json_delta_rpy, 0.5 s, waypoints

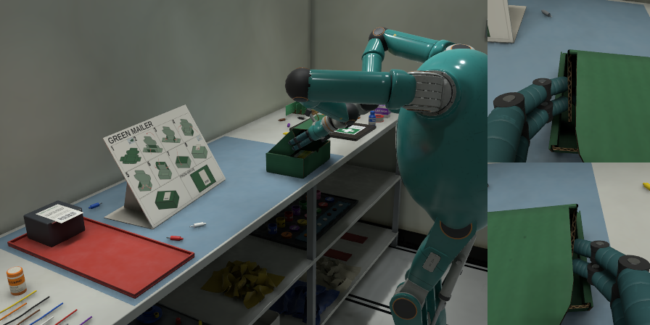R 482 -91 118, 82 1 -57, -1 -100 -3, 0, tips 0 -8 146, 12 11 146, -12 8 147. L 486 104 120, 83 1 -56, 3 -100 3, 0, tips 0 8 145, 12 -7 146, -12 -5 146. Base. Camera -338 1690 709, 52 -78 -34, -84 -54 -4

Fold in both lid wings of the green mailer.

{"right": {"position": {"x": 1.8, "y": 1.0, "z": -0.3}, "rotation": {"roll": -0.4, "pitch": 0.0, "yaw": 0.2}, "grip": 0.22, "thumb": {"thumb_x": 0.0, "thumb_y": -13.4, "thumb_z": -0.1}, "index": {"index_x": 0.0, "index_y": 15.1, "index_z": -0.7}, "middle": {"middle_x": 0.0, "middle_y": 15.3, "middle_z": -0.8}}, "left": {"position": {"x": 1.8, "y": -1.2, "z": -1.2}, "rotation": {"roll": 0.4, "pitch": 0.2, "yaw": -0.3}, "thumb": {"thumb_x": 0.0, "thumb_y": -24.2, "thumb_z": -14.8}, "index": {"index_x": 0.0, "index_y": 22.9, "index_z": -12.0}, "middle": {"middle_x": 0.0, "middle_y": 20.2, "middle_z": -10.8}}, "base": {"forward": 0.0, "left": 0.2, "turn_left": 0.0}}
